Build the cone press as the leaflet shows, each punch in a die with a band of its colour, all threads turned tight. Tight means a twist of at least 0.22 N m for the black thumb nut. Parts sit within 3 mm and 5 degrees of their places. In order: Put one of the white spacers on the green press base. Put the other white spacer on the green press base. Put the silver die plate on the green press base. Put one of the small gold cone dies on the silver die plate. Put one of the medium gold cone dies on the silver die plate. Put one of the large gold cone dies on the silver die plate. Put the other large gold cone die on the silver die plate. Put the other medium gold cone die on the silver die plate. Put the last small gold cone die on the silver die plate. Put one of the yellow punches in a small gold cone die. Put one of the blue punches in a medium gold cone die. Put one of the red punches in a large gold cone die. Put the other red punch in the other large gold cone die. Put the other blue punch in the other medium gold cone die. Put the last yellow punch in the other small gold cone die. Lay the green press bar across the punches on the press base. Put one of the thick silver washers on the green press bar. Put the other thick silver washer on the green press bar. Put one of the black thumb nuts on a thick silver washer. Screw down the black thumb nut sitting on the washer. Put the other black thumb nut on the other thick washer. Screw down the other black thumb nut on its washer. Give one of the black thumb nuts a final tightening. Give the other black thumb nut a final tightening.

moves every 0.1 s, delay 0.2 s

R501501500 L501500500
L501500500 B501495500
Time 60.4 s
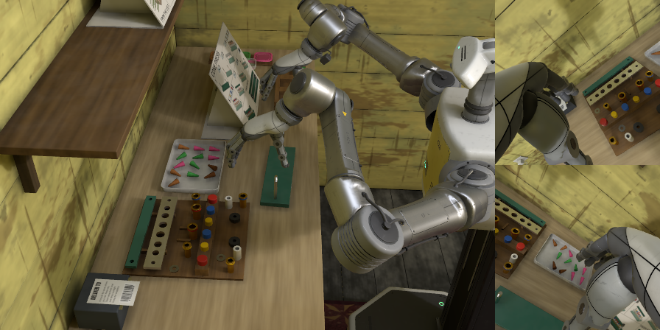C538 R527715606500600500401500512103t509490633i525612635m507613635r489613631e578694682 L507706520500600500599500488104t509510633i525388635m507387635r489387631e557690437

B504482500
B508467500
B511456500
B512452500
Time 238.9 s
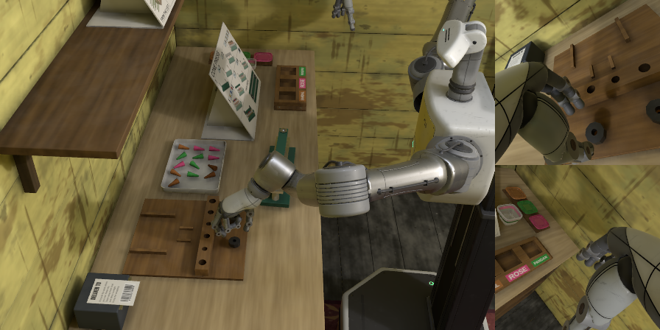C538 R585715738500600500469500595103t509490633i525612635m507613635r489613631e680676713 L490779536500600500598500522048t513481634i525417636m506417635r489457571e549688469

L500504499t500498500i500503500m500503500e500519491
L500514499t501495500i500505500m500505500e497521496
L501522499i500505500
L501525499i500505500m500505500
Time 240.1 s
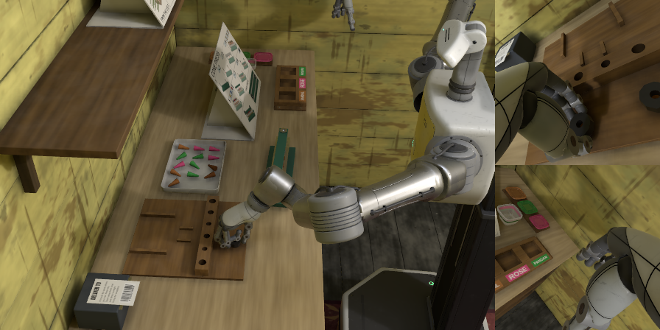C538 R585715738500600500469500595103t509490633i525612635m507613635r489613631e680676713 L490790536500600500598500522029t515474634i525429636m506429635r489457571e546703466

Lt502483496i499504498m500503498r500500497
L501500499t501485497m500505499r500500497
L501496499t501487497i499507498m500506498r500500497
L500487499t501488497i499508498r500500497
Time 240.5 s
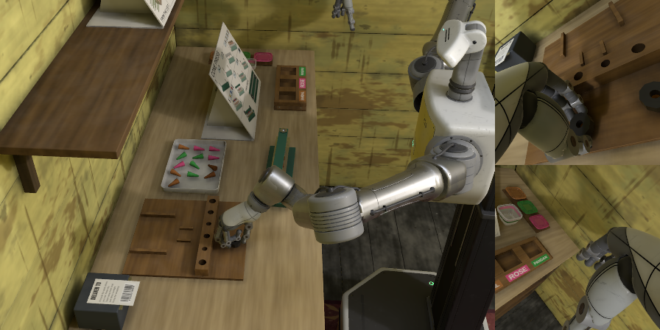C538 R585715738500600500469500595103t509490633i525612635m507613635r489613631e680676713 L490791536500600500598500522026t515472634i526430635m506430635r489457569e546703466

L500476499t501488497m500507497r500500497
L501463500t501488497r500500497e507472500
L503456504500499500500t501487497m500506498r500499497e507469502
L506453513500497500500t501487497r500499497e503470508
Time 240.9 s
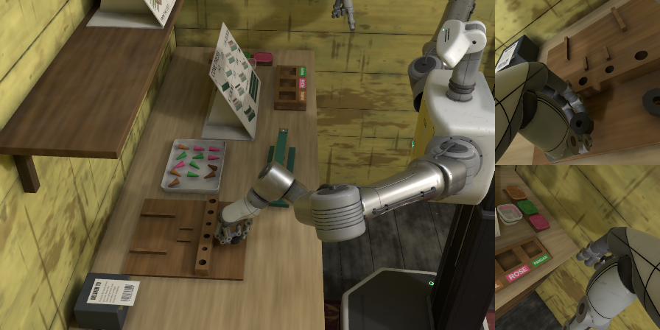C538 R585715738500600500469500595103t509490633i525612635m507613635r489613631e680676713 L490785536500600500598500522026t515472634i526430635m507430635r489456566e547700465

L510459524500496500500t501487497r500499497e496474518
L513469536500495500500t501487497r500499498e488478530
L516480544499495499500t501487497e483484538
L518488548499496499500t501487497r500498499e481488544
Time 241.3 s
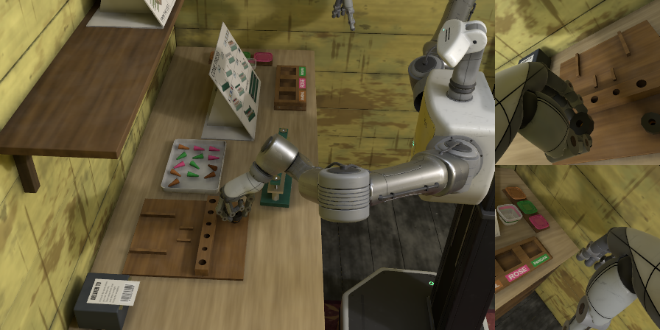C538 R585715738500600500469500595103t509490633i525612635m507613635r489613631e680676713 L493765543499600501596500526026t515472634i526430635m507430635r489455562e547686472

L519494549500496500500t501487497e481491547
L519497548500496500500t501487497e482494549
L519499548500496500500t501487497e485494551
L519500548500497500500t501487497e488495552
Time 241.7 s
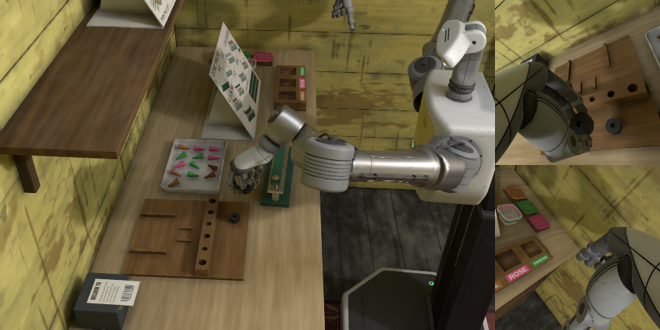C538 R585715738500600500469500595103t509490633i525612635m507613635r489613631e680676713 L500760564500600500594500533026t515472634i526430635m507430635r489453560e539682491

L519500549500497500500t501487497e490497553
L519499549500496500500t501487497e493498553
L519499549501496500500t501487497e498495555
L519499549501497500500t501487497e503491556
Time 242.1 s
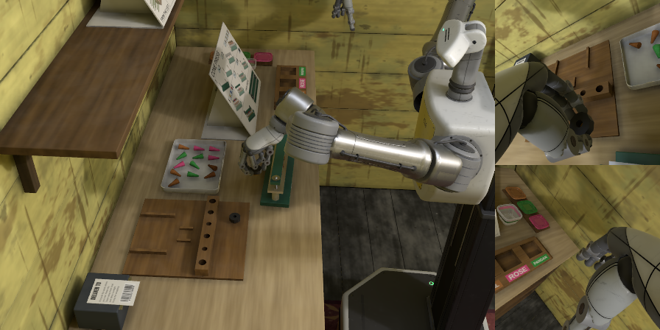C538 R585715738500600500469500595103t509490633i525612635m507613635r489613631e680676713 L507760585500600499593500538026t515472634i526430635m507430635r489453560e534681513

L519499548500497500500t501487497e505494555
L519499548500497500500t501487497e507499553
L519499548501496500500t501487497
L518499548501496500500t501487497
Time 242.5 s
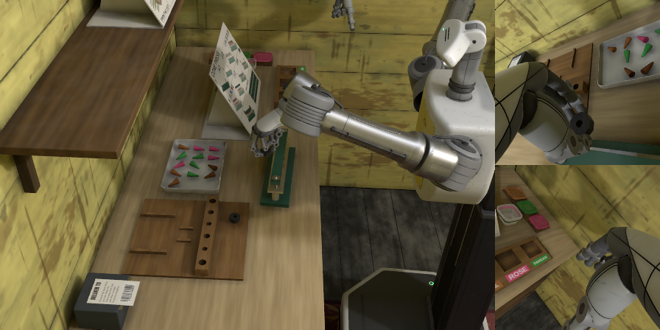C538 R585715738500600500469500595103t509490633i525612635m507613635r489613631e680676713 L514759604500600500591500542026t515472634i526430635m507430635r489453560e535679531

L519500548501497500500t501487497
L519501548500496500500t501487497
L518502548500496501500t501487497
L517505545501496501500t501487497e522509548
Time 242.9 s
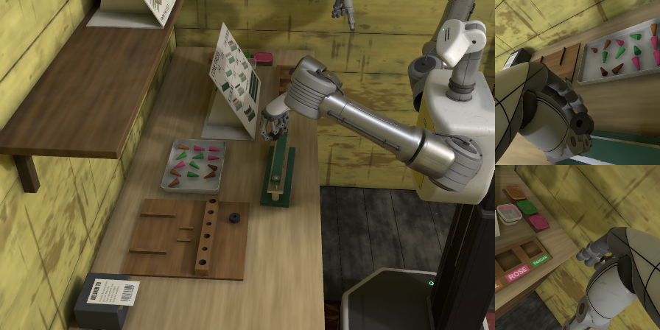C538 R585715738500600500469500595103t509490633i525612635m507613635r489613631e680676713 L522759628501600500588500548026t515472634i526430635m507430635r489453560e541682558

L515509537501497500500t501487497
L510512524501498500500t501487497
L506512511t501487497e503518514
L502507503t501487497
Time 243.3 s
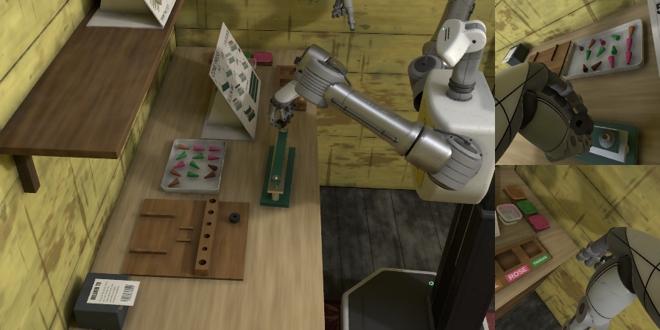C538 R585715738500600500469500595103t509490633i525612635m507613635r489613631e680676713 L528761645500600499585500552026t515472634i526430635m507430635r489453560e547685572

Lt501487497
Lt501487497
Lt501487497
L501501498t501487497
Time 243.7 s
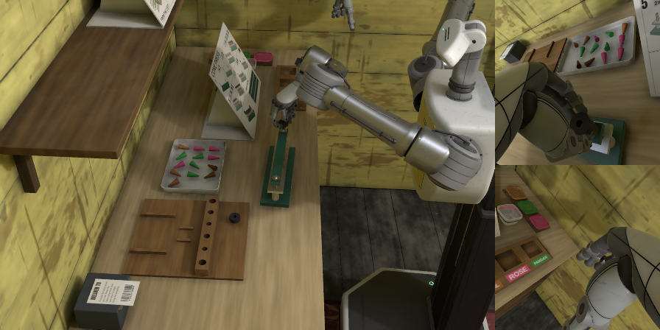C538 R585715738500600500469500595103t509490633i525612635m507613635r489613631e680676713 L529764648501600500585500553026t515472634i526430635m507430635r489453560e548690575

L501504498500500501500t501487497
L501506498t501487497
L501506499t501487497
L501504499t501487497
